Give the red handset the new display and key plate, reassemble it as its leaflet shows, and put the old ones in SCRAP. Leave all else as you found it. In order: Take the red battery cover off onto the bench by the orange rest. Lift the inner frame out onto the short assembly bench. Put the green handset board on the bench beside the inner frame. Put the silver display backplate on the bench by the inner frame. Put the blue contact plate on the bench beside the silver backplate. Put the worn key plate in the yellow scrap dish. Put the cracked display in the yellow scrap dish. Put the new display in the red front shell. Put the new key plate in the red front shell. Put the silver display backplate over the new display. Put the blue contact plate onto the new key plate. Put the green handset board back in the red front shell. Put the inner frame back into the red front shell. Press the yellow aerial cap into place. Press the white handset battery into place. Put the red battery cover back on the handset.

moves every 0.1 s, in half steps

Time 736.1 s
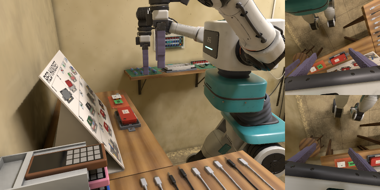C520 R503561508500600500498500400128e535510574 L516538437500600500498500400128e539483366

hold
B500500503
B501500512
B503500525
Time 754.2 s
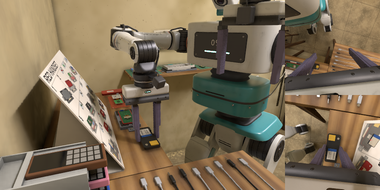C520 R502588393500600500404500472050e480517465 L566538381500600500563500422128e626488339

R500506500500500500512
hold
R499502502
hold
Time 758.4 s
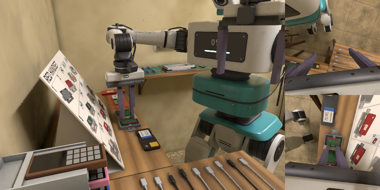C520 R484585425500600500404500472025e471516499 L566538381500600500563500422128e626487339

R500490500
R500490500
R500488500
R500486500
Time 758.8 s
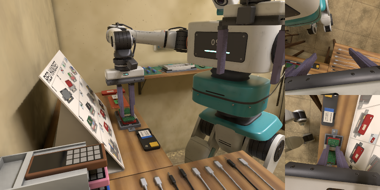C520 R484582425500600500404500472025e471515499 L566538381500600500563500422128e626487339

R500488500
hold
hold
R500500500
hold
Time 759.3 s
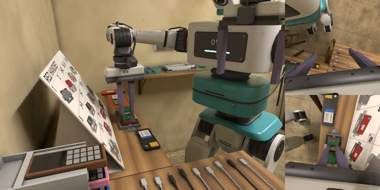C520 R484581425500600500404500472025e471514499 L566538381500600500563500422128e626487339

R502500494500490500500
R507500485500476500500
R511500473500466500500
R514500463500464500500
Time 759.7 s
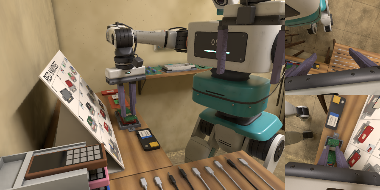C520 R486581421500600500411500454025e471514496 L566538381500600500563500422128e626487339

R520500455500464500500
R521500450499462502500
R521500448499462502500
R522500446500464500500
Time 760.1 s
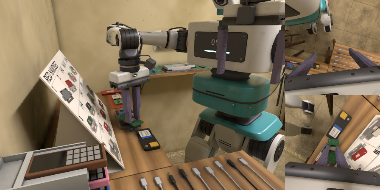C520 R490581411500600500425500434025e473514484 L566538381500600500563500422128e626487339

R523500447498464499500
R522500449497464500500
R521500448499464502500
R522500446500464500500
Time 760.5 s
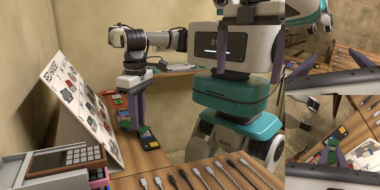C520 R495581398500600500450500414025e476515472 L566538381500600500563500422128e626487339

R523500447500462500500
R522500449500462500500
R521500448497464500500
R521500448497464500500
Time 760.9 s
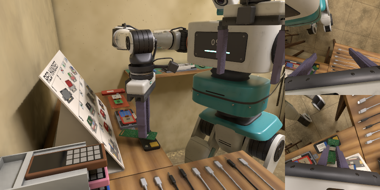C520 R500581388500600500473500404025e482516461 L566538381500600500563500422128e626487339

R522500449499464502500
R523500447500464500500
R521502448500464500500
R520502452499462502500
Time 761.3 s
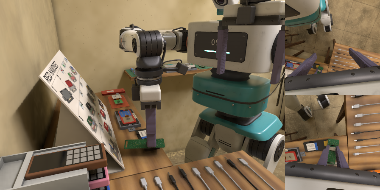C520 R505581375500600501504501400025e490517449 L566538381500600500563500422128e626487339

R515506461497462500500
R510510475497464500500
R504518488500472500500
R502526497500486500500
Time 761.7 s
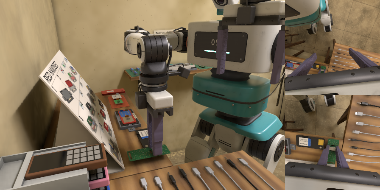C520 R507584370500600500528500404025e495518444 L566538381500600500563500422128e626487339

R501528498
R498522499
R500516500
R500510500
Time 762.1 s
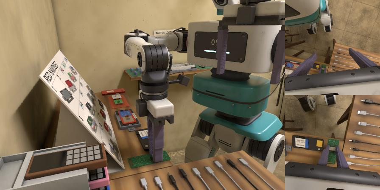C520 R507589370500600500528500404025e495521444 L566538381500600500563500422128e626487339

R499504502500500500513
hold
R500502500
hold
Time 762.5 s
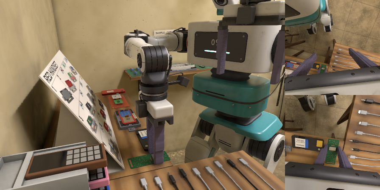C520 R507589370500600500528500404038e495521444 L566538381500600500563500422128e626487339

hold
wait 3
R498480506
R493462515500500500476
R482462539
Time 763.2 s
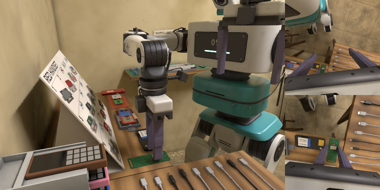C520 R506585372500600500528500404038e493519446 L566538381500600500563500422128e626487339

R472470565
R465482584e441482579
R460494593
R459500598
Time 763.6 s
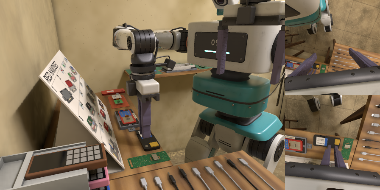C520 R499581389499600499528499404014e481516462 L566538381500600500563500422128e626488339

R459500598
R459500598
R459502595
R465502584
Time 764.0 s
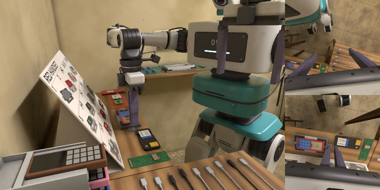C520 R490581410500600499528499404014e473516484 L566538381500600500563500422128e626488339

R470502571
R478500551
R486500535
R492500517
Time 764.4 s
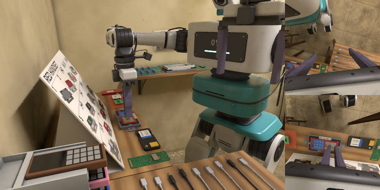C520 R485581422500600499528499404014e471517496 L566538381500600500563500422128e626488339

hold
hold
hold
R502512501
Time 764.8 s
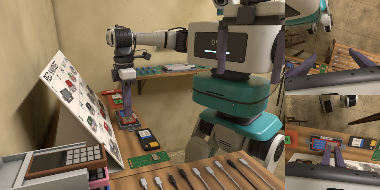C520 R485581422500600500528500404014e471517496 L566538381500600500563500422128e626488339

R502522501500502500500
R500520500
R500512500
R500506500
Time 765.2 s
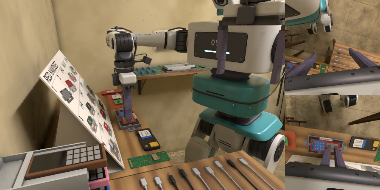C520 R485585423500600500528500404014e471519496 L566538381500600500563500422128e626488339

R500504500
hold
R500500500500500500486
hold
hold
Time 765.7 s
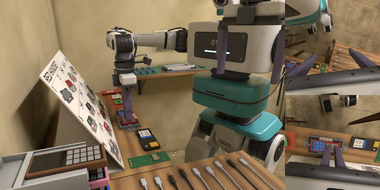C520 R485585423500600500528500404014e471519496 L566538381500600500563500422128e626488339

hold
hold
hold
R500498500
R500494500
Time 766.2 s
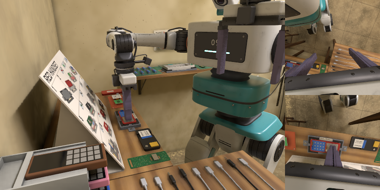C520 R485585423500600500528500404001e471519496 L566538381500600500563500422128e626488339

R500486500
R500478500
R500480500
R500490500
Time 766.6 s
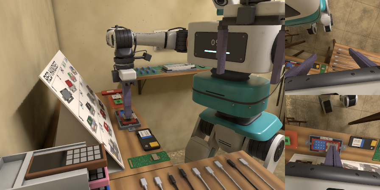C520 R485581423500600500527500404001e471518496 L566538381500600500563500422128e626488339

hold
hold
R503500480e503492477
R506500456
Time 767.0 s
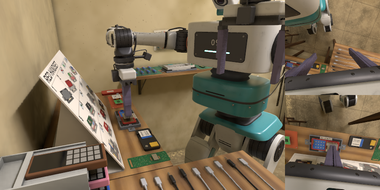C520 R485581421500600500528500404001e471517495 L566538381500600500563500422128e626488339

R512500433
R514502417
R515500405
R516500398
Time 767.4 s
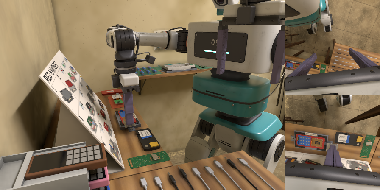C520 R488581404500600501527501404001e474516477 L566538381500600500563500422128e626487339

R515502395
R515506403
R509522433
R503538467
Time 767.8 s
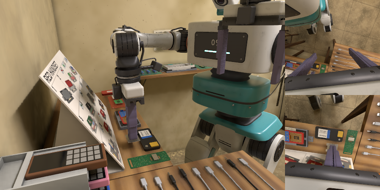C520 R491583384500600501528501404001e483518458 L566538381500600500563500422128e626487339

R500536490
R500522497
R500512500
R499508502500500500513
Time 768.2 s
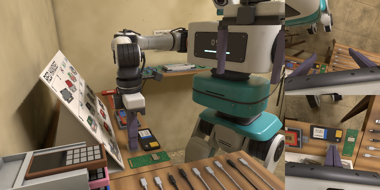C520 R491589383500600500528500404001e484521457 L566538381500600500563500422128e626487339

hold
hold
hold
hold
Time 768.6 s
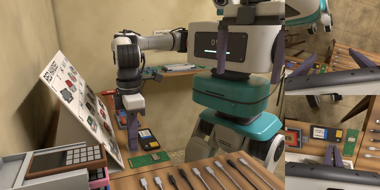C520 R491589383500600500528500404014e483521457 L566538381500600500563500422128e626488339

hold
hold
hold
R499482502
R498466509
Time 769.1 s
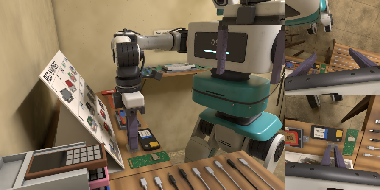C520 R491587383500600500528500404014e483520458 L566538381500600500563500422128e626488339

R491462534
R485470559
R480480578
R481492586
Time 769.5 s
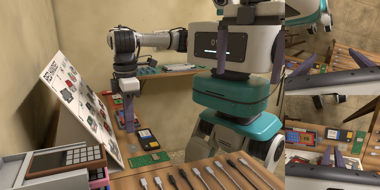C520 R488581397500600500528500404014e477517469 L566538381500600500563500422128e626488339

R478498590e471490583
R477500591e475494587
R477500591
R477502591
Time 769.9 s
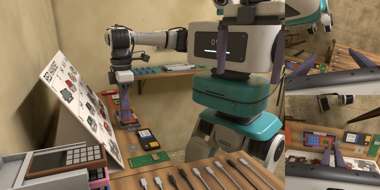C520 R483581417500600499528499404014e472516489 L566538381500600500563500422128e626487339

R478500590
R478500587
R480500578
R484500566
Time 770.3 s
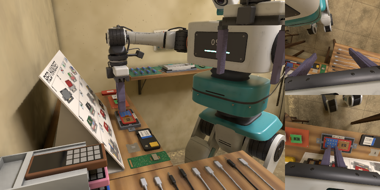C520 R479581433500600499528499404014e471518508 L566538381500600500563500422128e626487339

R489500547
R492500529
R496502515
hold
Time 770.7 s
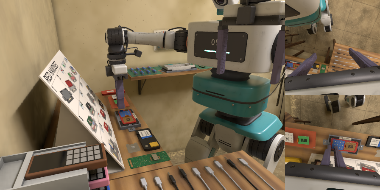C520 R477581441500600500528500404014e472519516 L566538381500600500563500422128e626487339

hold
R500500500
hold
R500510500
R500520500
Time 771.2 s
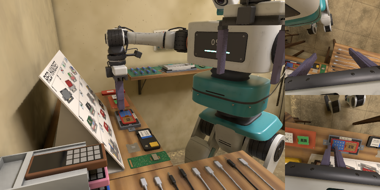C520 R477583441500600500528500404014e472519516 L566538381500600500563500422128e626487339

R499520502
R500512500
R500506500
R500504500
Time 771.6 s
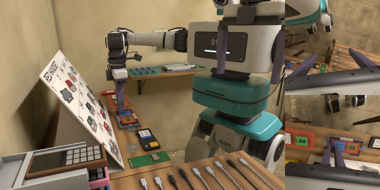C520 R477585441500600500528500404014e472520516 L566538381500600500563500422128e626487339

hold
hold
R500500500500500500486
hold
hold
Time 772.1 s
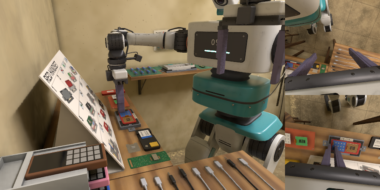C520 R477585441500600500528500404012e472520516 L566538381500600500563500422128e626487339

hold
R500498500
R500494500
R500490500
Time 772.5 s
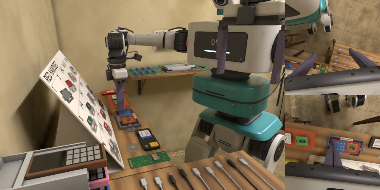C520 R477584441500600500528500404001e472520516 L566538381500600500563500422128e626487339

R501482498
R501478498
R500484500
hold
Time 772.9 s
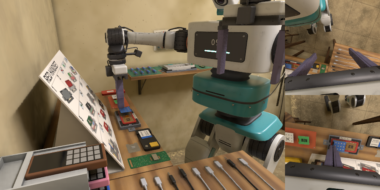C520 R477581441500600500528500404001e472519516 L566538381500600500563500422128e626487339

hold
hold
R503500480e497492478
R506500456e494492459
R508500435e493492434
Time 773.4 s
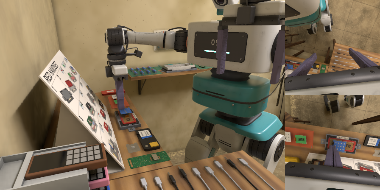C520 R477581436500600500528500404001e471518511 L566538381500600500563500422128e626487339

R510500419
R511500407
R513500399
R513502399
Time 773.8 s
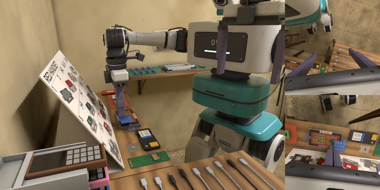C520 R480581417501600501528501404001e471517491 L566538381500600500563500422128e626487339

R511508405
R508524435
R503538470
R499534492
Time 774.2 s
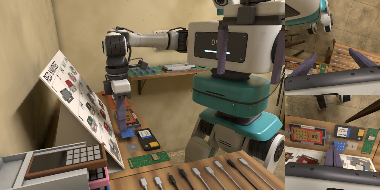C520 R482586402500600501528501404001e474519476 L566538381500600500563500422128e626487339

R498522499
R500512500
R500508500499500502513
hold
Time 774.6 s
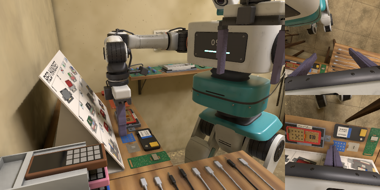C520 R482589402500600500528500404001e474521476 L566538381500600500563500422128e626487339

hold
hold
hold
hold
R499484504
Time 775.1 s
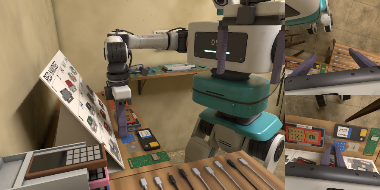C520 R481589402500600500528500404014e474521477 L566538381500600500563500422128e626488339

R500466513
R502462537
R501468561
R500480581
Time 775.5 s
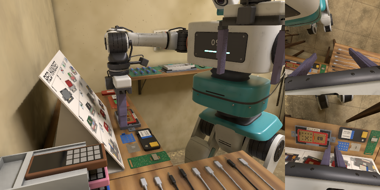C520 R482582410499600500528500404014e472518484 L566538381500600500563500422128e626488339

R500492591e488494587
R499498596e493498593
R500500594e500498588
R502500582
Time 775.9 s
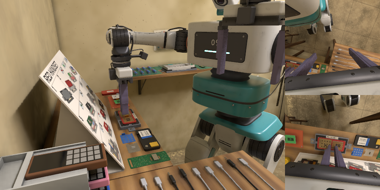C520 R482581430499600499527499404014e471517505 L566538381500600500563500422128e626488339

R502500570
R501500551
R500500533
R501500516
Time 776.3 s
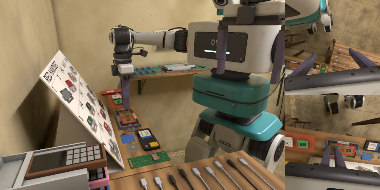C520 R482581441499600499528500404014e472518517 L566538381500600500563500422128e626488339

hold
hold
R498512499
R500522500
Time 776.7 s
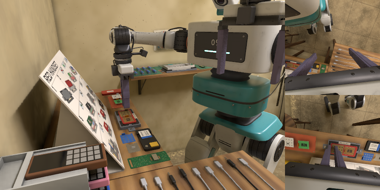C520 R482582442500600500528500404014e472518517 L566538381500600500563500422128e626487339

R500520500
R500512500
R500508500
hold
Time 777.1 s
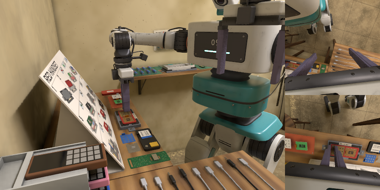C520 R482585442500600500528500404014e472520517 L566538381500600500563500422128e626487339

R500502500
R500500500500500500486
hold
hold
hold
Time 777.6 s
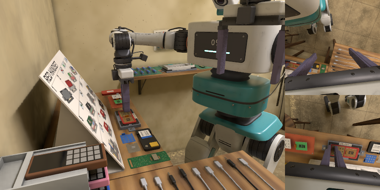C520 R482585442500600500528500404014e472520517 L566538381500600500563500422128e626487339

hold
hold
hold
R500496500
R500490500
